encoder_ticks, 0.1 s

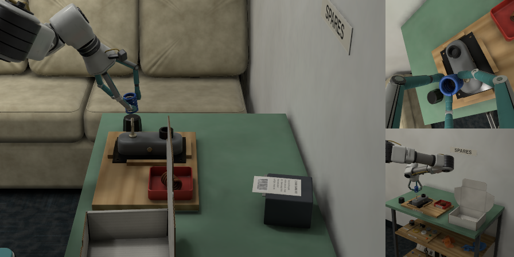R joints 75 41 -111 124 27 -60 -103, 543 -17 172, 49 26 -84, -74 -39 -55, 31, tips 0 -18 197, 22 12 199, -21 10 198. Torso joints 490. Base. Camera 557 -1605 862, 9 90 -44, 100 -9 1
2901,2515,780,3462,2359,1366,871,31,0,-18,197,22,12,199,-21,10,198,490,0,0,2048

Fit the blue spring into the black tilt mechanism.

2901,2516,779,3463,2359,1366,870,17,0,-15,197,10,8,195,-10,6,195,490,0,0,2048
